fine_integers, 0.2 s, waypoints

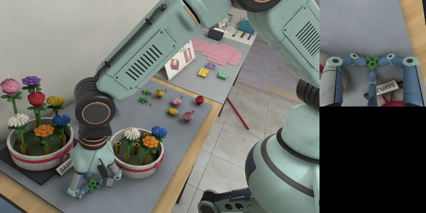R 413 349 7, 0 0 -100, 88 48 0, 29, tips 0 -23 131, 19 11 131, -19 10 131. Base. Camera 186 638 512, 26 -79 -55, -89 -42 18
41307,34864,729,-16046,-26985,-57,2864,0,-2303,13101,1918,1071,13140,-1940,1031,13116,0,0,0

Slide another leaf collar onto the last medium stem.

41301,34858,732,-16047,-26984,-62,1198,0,-1852,13022,1316,730,12835,-1347,811,12825,5,-2,0
